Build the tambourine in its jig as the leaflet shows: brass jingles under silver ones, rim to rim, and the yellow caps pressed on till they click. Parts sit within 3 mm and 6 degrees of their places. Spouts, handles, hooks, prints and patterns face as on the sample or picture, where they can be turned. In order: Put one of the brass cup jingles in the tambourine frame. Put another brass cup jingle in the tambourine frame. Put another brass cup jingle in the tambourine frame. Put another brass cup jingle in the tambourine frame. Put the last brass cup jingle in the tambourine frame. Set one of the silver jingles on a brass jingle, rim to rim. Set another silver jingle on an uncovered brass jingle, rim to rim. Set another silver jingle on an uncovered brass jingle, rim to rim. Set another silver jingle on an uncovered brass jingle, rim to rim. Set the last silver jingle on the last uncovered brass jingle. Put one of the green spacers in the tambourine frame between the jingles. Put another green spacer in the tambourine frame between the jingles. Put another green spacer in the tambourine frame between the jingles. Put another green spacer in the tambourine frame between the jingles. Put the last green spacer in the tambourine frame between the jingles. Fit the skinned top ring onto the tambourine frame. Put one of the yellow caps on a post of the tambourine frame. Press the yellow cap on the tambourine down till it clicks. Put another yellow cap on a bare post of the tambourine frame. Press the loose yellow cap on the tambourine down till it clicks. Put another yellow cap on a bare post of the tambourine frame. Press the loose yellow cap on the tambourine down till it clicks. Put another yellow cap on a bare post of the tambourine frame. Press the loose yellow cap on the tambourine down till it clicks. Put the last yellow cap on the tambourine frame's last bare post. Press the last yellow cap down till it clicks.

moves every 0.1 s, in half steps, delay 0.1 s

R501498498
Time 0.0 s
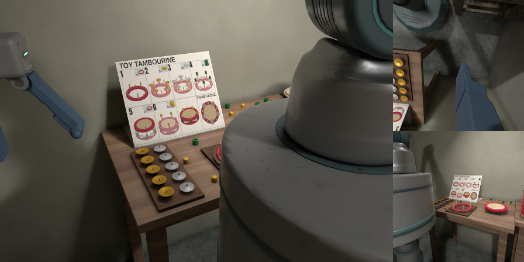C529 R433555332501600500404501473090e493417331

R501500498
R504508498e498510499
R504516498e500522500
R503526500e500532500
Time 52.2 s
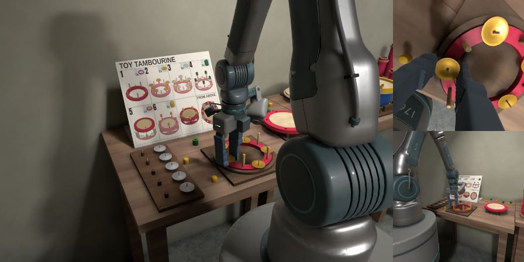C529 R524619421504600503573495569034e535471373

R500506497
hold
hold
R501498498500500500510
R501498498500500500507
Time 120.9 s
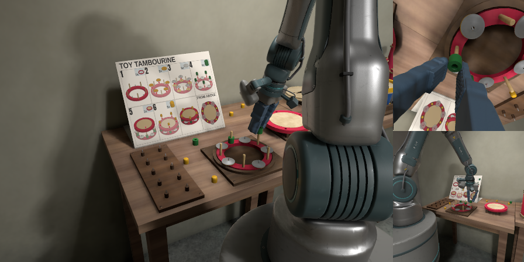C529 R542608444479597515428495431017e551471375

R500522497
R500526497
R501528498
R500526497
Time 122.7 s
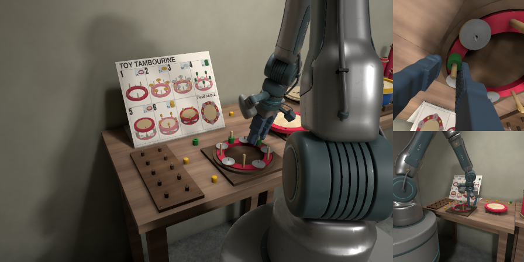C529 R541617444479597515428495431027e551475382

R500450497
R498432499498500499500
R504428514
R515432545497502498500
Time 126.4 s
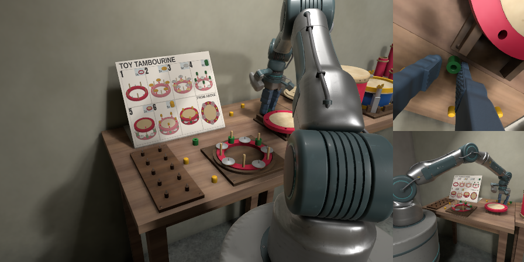C529 R566624512488599505424494435025e560521423

hold
R500496497500500500494
R500486497
R498472496
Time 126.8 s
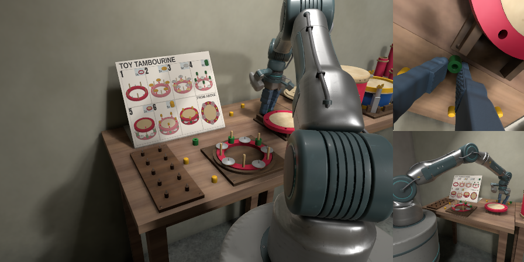C529 R566623512488599505424494435017e560520422

R490454484502502501500
R479442468500506500500
R470430454500512500500
R462428442500516500500
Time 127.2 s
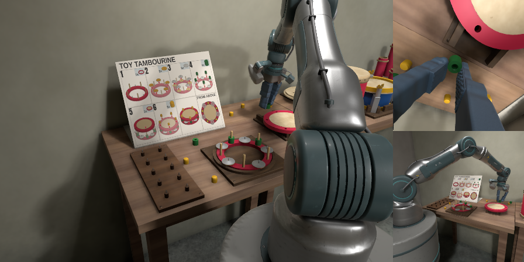C529 R562612507488599506421494439017e558508416

R455444428500516500500
R448464421498516499500
R445482415497516500500
R444492412499518502500
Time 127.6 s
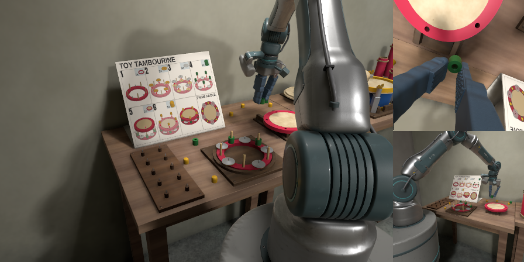C529 R551604490489599508414495449017e552491403

R443496411499518502500
R443496411500516500500
R443496414498516499500
R444498412497518500500
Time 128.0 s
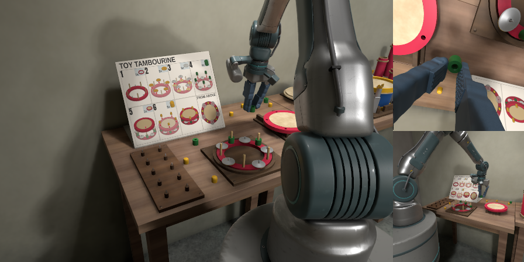C529 R539603471491599509408495461017e546480390

R444498412499518502500
R444496412499516502500
R443496411499516502500
R444500412499516502500
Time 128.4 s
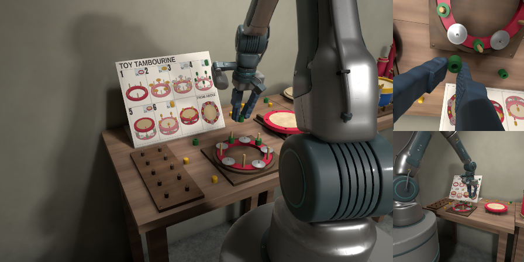C529 R527603452492599510404495474017e541473377

R446502417500516500500
R448506421499516502500
R457510432499512502500
R467510448
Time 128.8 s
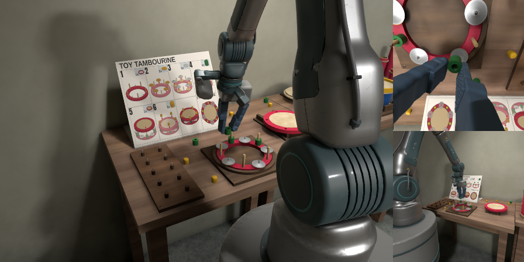C529 R516605436493599511401495485017e537469368

R479508465
R487506477
hold
hold
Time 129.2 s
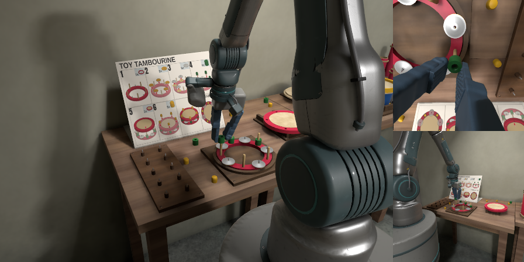C529 R512607430493599511401495485017e535468366

R501498498
hold
hold
R502502501498500499500
R503506502
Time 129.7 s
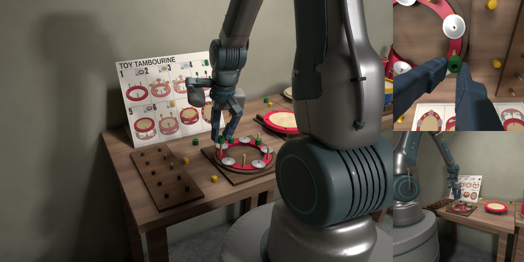C529 R512607430493599510401495485017e535468367

R502512501
R500518500
R501524498
R501526498
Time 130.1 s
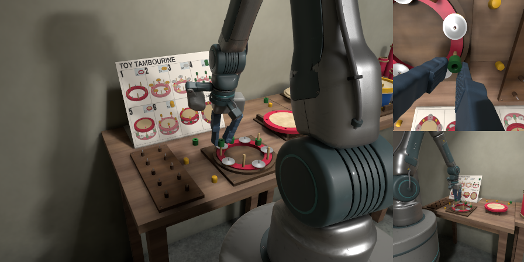C529 R513611431493599510401495485017e534470371

R501528498
R500526497
R500518497
R501510498
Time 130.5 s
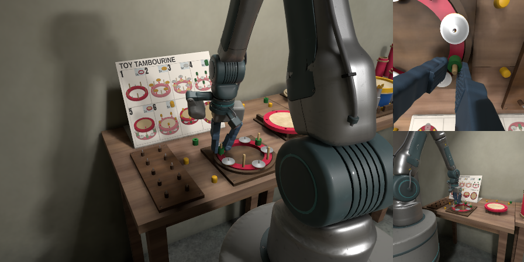C529 R513617431493599510401495485017e533472375

R501504498
hold
hold
hold
R501498498501500498510
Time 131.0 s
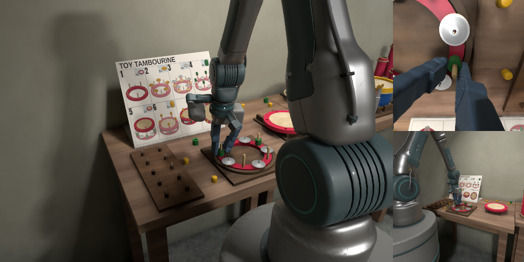C529 R513618431493599510401495485017e532473376

hold
R500498497500500500500
hold
R500496500
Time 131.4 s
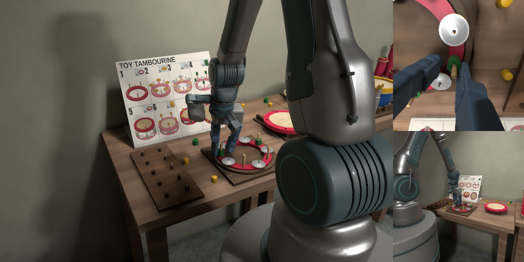C529 R513618431494599510401495486027e532473376

R498492499
R498482499
R498468499
R491466508500502500500
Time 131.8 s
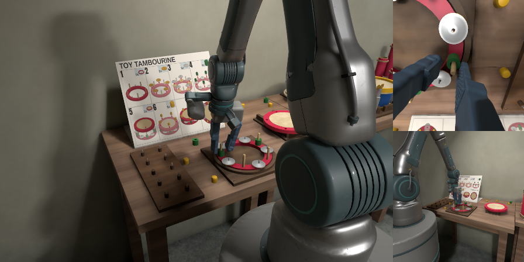C529 R512614431494599510401495485027e533471373

R477478525497508500500
R461490546493512499500
R448498559490516500500
R447504560490518500500
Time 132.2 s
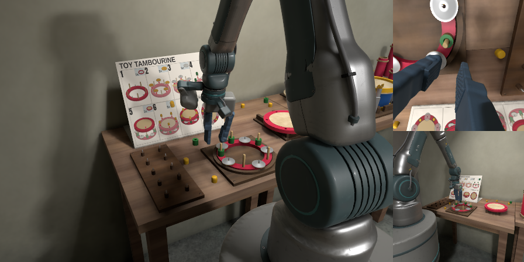C529 R504612440495600506400495494027e529474378

R450512557492518501500
R459518549493514502500
R469520536493512502500
R479514524496508502500
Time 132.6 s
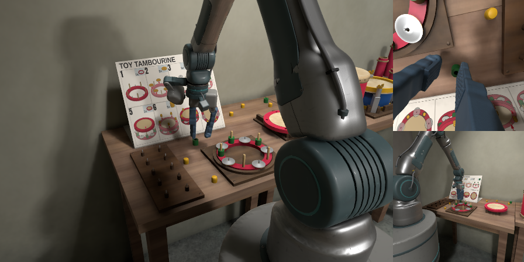C529 R495616451495600500400495506027e523483389

R486510514
R494504508
R498500503
hold
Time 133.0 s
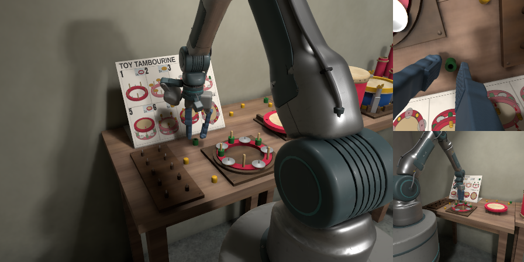C529 R493618453495600499400495507027e522485391

hold
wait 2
R504498498
hold
R501496498
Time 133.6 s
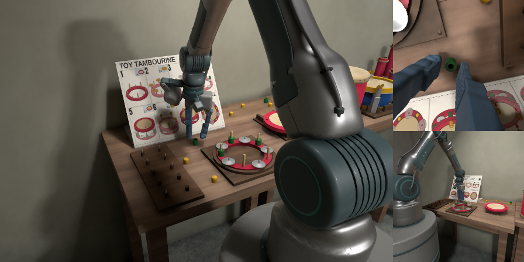C529 R493618453495600500400495507027e522485391

hold
hold
R501508498
R501518498
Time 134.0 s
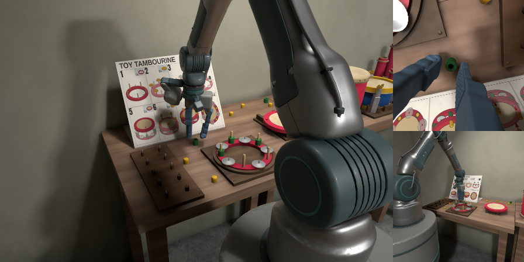C529 R493618453495600500400495507027e522485391

R501526498
R503526500
R504518498
R504508498
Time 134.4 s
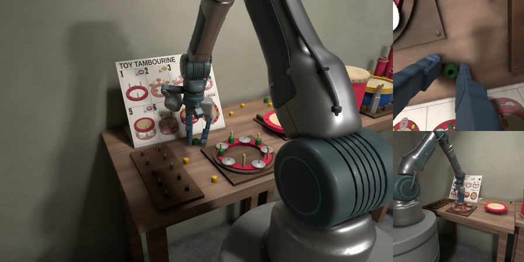C529 R494624453495600499400495507027e521488394

R501502498
hold
R500498500500500500487
hold
R501498498
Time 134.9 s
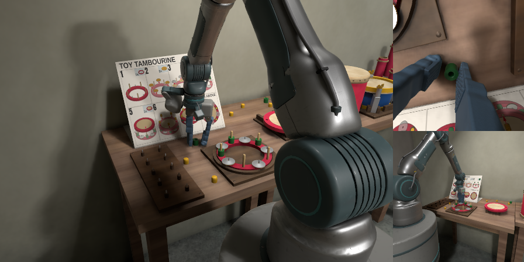C529 R494624453495600499400495507023e521488395

hold
R501496498500500500493
R501486498
R502472497
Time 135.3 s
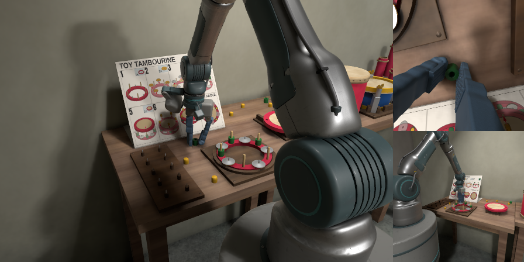C529 R494624453495600499400495507018e521488395

R515458491500504500500
R528446484500508500500
R547440473500514500500
R561440464500518500500
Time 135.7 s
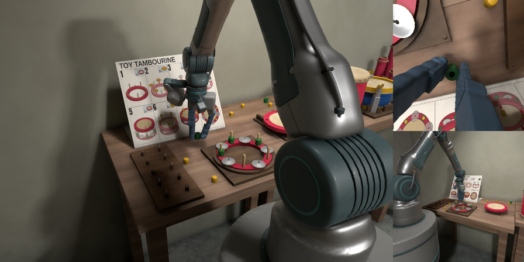C529 R498615451495600500401495512018e526480386

R572454458500518500500
R580472454498518499500
R584488452498518499500
R587496452498520499500
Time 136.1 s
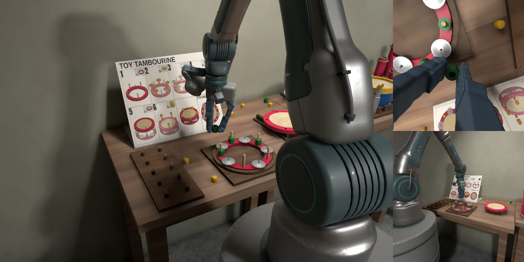C529 R514606442494600501403494525018e536472376

R587498452500520497500
R585498450500518497500
R583500451498518499500
R576502456498516499500
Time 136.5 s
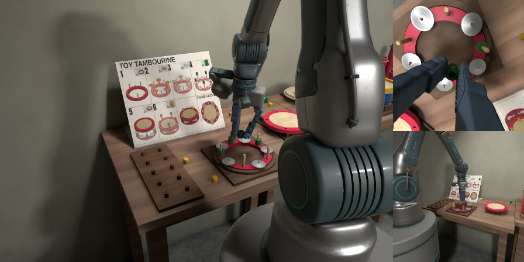C529 R530606433495600502407494537018e542469370

R563502463500512497500
R549502470500508497500
R533502480
R520502488
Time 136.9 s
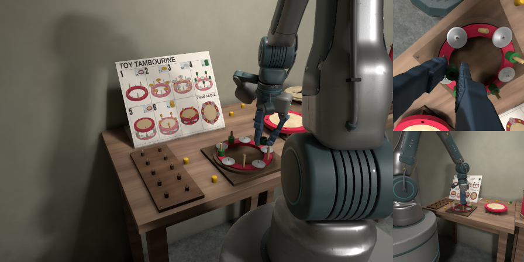C529 R545607424495600502412495547018e548467364

R509500495
R502498497
hold
hold
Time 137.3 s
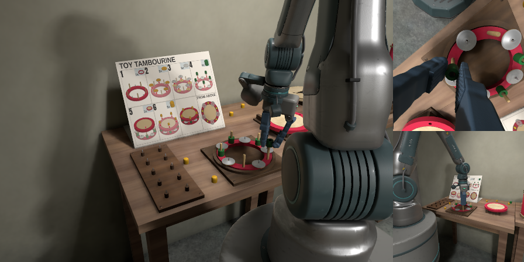C529 R547607423495600501412495546018e548467364

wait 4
R500502497
R500506497499500502500
R500514497
R500518497
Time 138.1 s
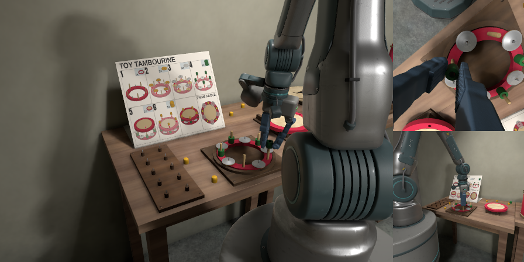C529 R547609423495600501412495547018e548468366

R498522499
R498526499
R500528497
R500526497
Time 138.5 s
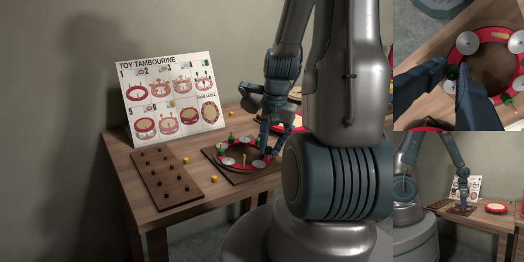C529 R547615423495600501412495546018e548470372

R500518500
R500512500
hold
hold
